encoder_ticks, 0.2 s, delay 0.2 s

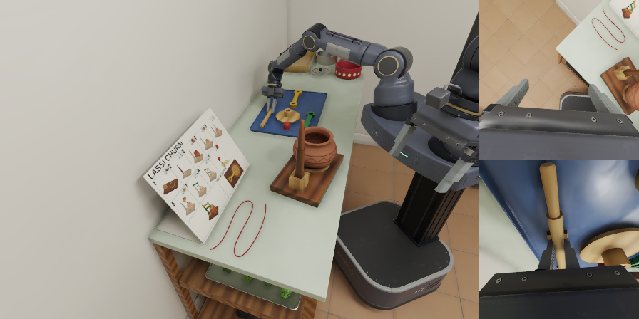R joints 58 64 -20 47 40 71 46, 375 -641 21, 32 39 -86, -77 64 0, 17. L joints -12 1 -16 103 -21 55 2, 447 307 384, 34 0 -94, 0 -100 0, 110. Torso joints 566. Base. Camera 889 613 781, -19 -76 -63, -95 31 -9
2711,2776,1818,2587,2498,2853,2568,17,1908,2062,1865,3225,1807,2671,2068,110,566,0,0,2048

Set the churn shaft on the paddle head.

2634,2641,1796,2774,2468,2765,2542,0,1908,2062,1864,3225,1808,2670,2066,110,566,0,0,2048
